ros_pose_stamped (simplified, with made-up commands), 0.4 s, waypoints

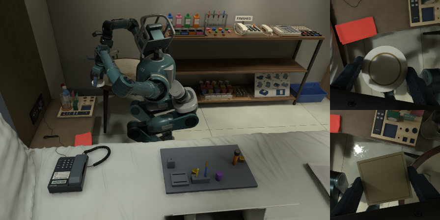R 389 -160 835, 24 12 -96, 46 -89 1, 74. L 387 164 809, 24 -7 -97, -31 -95 -1, 73. Base. Camera 117 1482 1547, -9 -81 -59, -100 8 4
right_pose: {position: {x: 0.3887, y: -0.1599, z: 0.8349}, orientation: {x: -0.963, y: -0.234, z: -0.132, w: 0.029}}
right_gripper: {position: 0.0738}
left_pose: {position: {x: 0.3867, y: 0.1636, z: 0.8087}, orientation: {x: 0.979, y: -0.158, z: 0.126, w: 0.018}}
left_gripper: {position: 0.0727}
base: {forward: 0.0000, left: 0.0000, turn_left: 0.000}

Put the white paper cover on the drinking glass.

right_pose: {position: {x: 0.3887, y: -0.1602, z: 0.8351}, orientation: {x: -0.963, y: -0.234, z: -0.132, w: 0.029}}
right_gripper: {position: 0.0717}
left_pose: {position: {x: 0.3867, y: 0.1633, z: 0.8087}, orientation: {x: 0.979, y: -0.158, z: 0.126, w: 0.017}}
left_gripper: {position: 0.0724}
base: {forward: 0.0031, left: -0.0015, turn_left: -0.048}
